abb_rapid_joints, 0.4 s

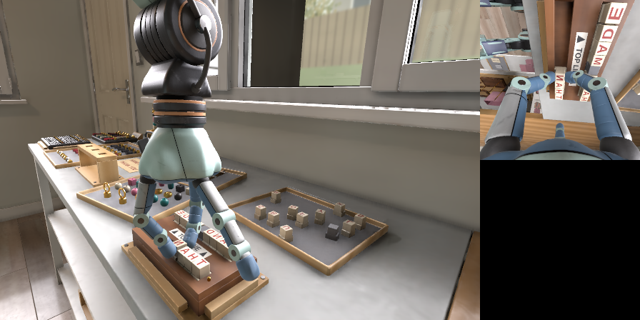R joints 5 18 127 -7 27 30, 335 -47 817, -6 -6 -100, 88 -48 -2, 80, tips 0 -16 147, 14 8 147, -97 56 127. Torso joints 212. Base. Camera 183 -297 1003, 69 68 -25, 71 -71 2
MoveAbsJ [4.7,18.3,127.4,-6.7,27.4,30.1], vmax, fine, tool0;
g_MoveTo 80.3;
Set_thumb [0.0,-16.2,147.0];
Set_index [13.6,7.9,146.6];
Set_middle [-97.5,56.0,126.9];
Set_torso [212.2];
Set_base [0.0,0.0,0.0];

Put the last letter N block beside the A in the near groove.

MoveAbsJ [7.5,18.0,128.7,1.9,24.6,19.7], vmax, fine, tool0;
g_MoveTo 65.2;
Set_thumb [0.0,-14.1,145.4];
Set_index [10.8,4.7,145.0];
Set_middle [-97.8,55.7,126.3];
